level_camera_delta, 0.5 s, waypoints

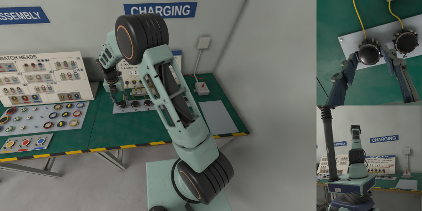R -243 591 482, 0 100 1, 99 0 11, 56. Base. Camera 651, 0 79 61, 100 0 0

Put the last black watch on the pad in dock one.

R501519500500500500491 B500500500
